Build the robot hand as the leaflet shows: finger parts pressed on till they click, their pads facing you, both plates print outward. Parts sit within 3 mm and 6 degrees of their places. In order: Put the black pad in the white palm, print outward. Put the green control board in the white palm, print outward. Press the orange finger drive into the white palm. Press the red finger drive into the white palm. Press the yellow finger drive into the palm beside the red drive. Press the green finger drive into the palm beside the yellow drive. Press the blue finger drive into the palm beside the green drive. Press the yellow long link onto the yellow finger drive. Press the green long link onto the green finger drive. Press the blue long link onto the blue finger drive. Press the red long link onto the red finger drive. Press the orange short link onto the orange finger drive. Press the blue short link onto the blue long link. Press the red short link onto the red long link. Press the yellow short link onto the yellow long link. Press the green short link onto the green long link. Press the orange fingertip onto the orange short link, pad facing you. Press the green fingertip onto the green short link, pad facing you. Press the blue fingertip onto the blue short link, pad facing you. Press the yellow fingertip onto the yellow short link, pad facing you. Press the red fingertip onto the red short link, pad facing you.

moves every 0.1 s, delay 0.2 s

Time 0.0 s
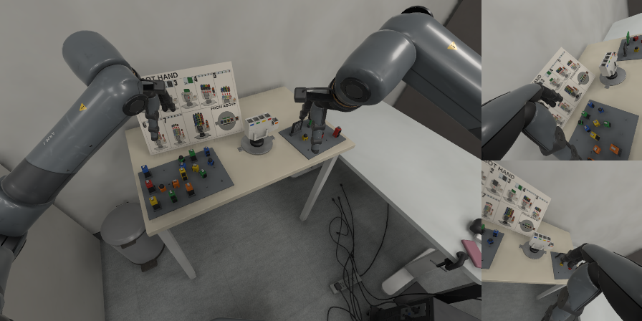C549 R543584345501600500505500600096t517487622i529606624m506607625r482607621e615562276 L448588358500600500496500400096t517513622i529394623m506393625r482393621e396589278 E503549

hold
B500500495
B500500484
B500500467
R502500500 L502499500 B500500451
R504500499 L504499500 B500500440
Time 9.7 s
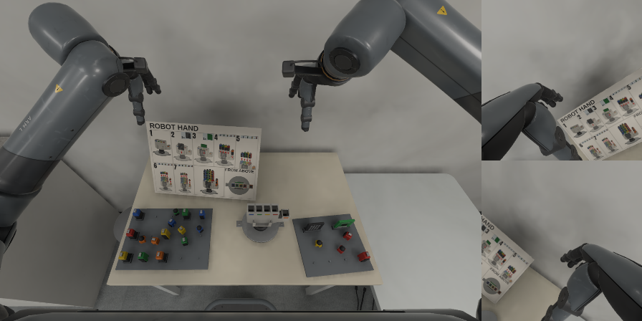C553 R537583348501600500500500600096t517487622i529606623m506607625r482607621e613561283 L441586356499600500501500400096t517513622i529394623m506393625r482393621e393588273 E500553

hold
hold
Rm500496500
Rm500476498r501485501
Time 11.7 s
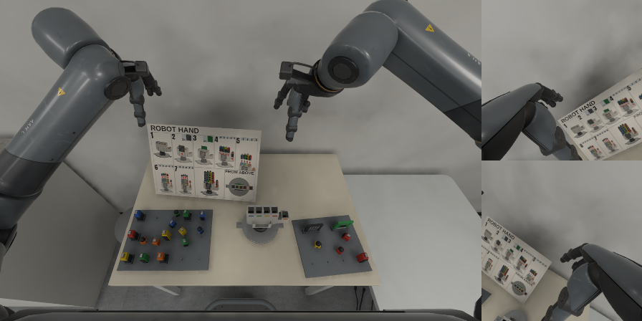C553 R525587342476596488496511599071t517487622i529605624m506544575r487540567e612565282 L441586356500600500501500400096t517513622i529394623m506393625r482393621e393588273 E500553

R466497479485502528500e499518493
R466492479482504531500e499520492
R467485480478506533500e498522491
R470477483475508535500e498523489
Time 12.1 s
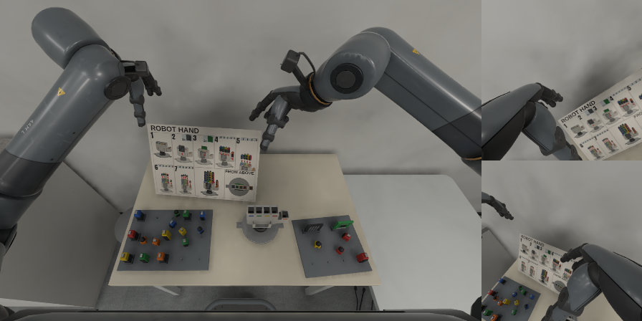C553 R509585332440574470491531595071t517487622i529605624m506544575r487540567e612573280 L441586356500600500501500400096t517513622i529394623m506393625r482393621e393588273 E500553

R476471489473510538500e498524486
R484466496469512540500e498526484
R494462506465514541500e497527482
R505462518461516542500e496527479
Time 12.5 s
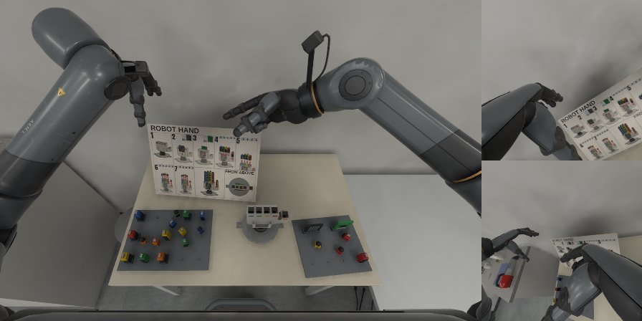C553 R496568327407506464475563574071t517487622i529605624m506544575r487540567e611583274 L441586356500600500501500400096t517513622i529394623m506393625r482393621e393588273 E500553

R518468529457518543500e495528476
R532478540453520544500e494528473
R544494548450520544500e493528471
R551517549446518544500e492527469
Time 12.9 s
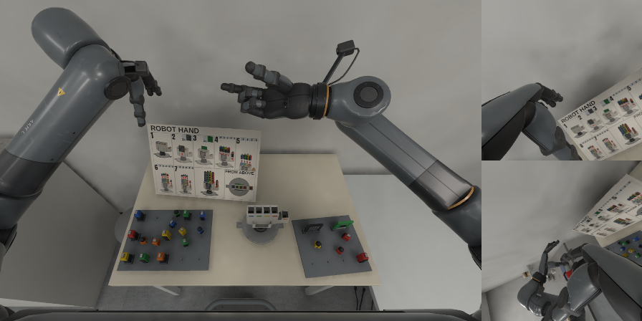C553 R504554340417444502449575542071t517487622i529605624m506544575r487540567e609594265 L441587356500600500501500400096t517513622i529394623m506393625r482393621e393588273 E500553

R546543541441513543500e491525468
R529564526439505543500e490522469
R508571510440496542500
R493564501443491540500
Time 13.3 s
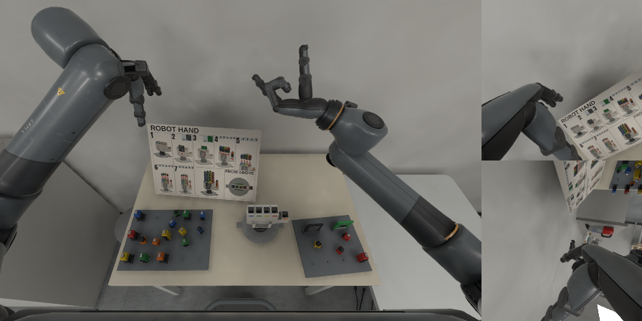C553 R523570360465439571411546496071t517487622i529605624m506544575r487540567e606604252 L441586356500600500501500400096t517513622i529394623m506393625r482393621e393588273 E500553

R489552503447491538500e498502498
R493543509451494534500e502497507
R497539512453496531500e504494511
R498539511453497530500
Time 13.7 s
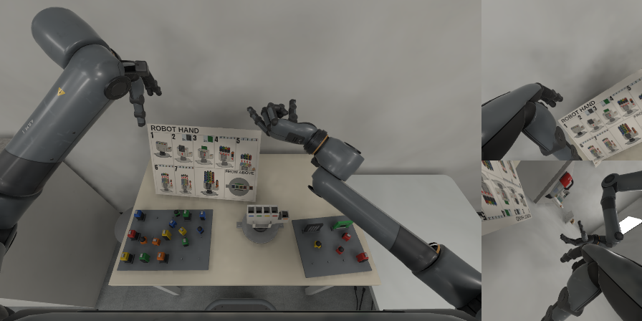C553 R521595364475494597406476474071t517487622i529605624m506544575r487540567e605606250 L442586356500600500501500400096t517513622i529394623m506393625r482393621e394588273 E500553

R496538507453498529500
R496538504453499526500
R500542502455502519500
R507542500463505506500e495504501
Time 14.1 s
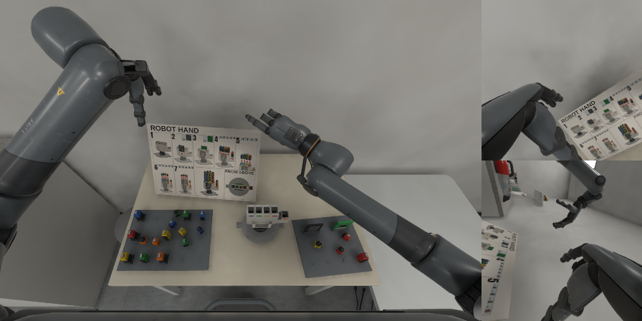C553 R519615367462547580428430507071t517487622i529605624m506544575r487540567e606603255 L441586356500600500501500400096t517513622i529394623m506393625r482393621e393588273 E500553

R515538498475505492500e489513491
R521532493484501484500e486516487
R527529489488499481500e486517486
R529527485489497482500e486516485
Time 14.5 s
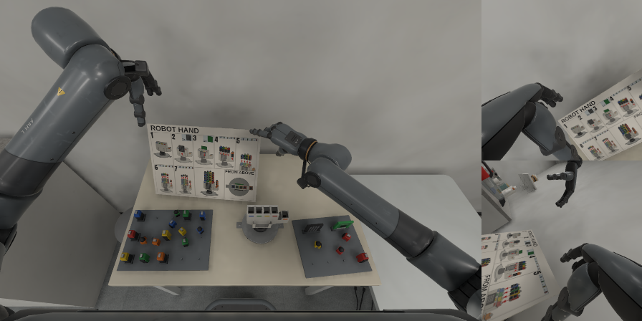C553 R527634365473579554425447539071t517487622i529605624m506544575r487540567e603607253 L441587356500600500501500400096t517513622i529394623m506393625r482393621e393588273 E500553

R530526482489495483500e486514486
R529525478488494485500e486512487
R528523474488493487500e487512487
R528520471488491488500e487511487
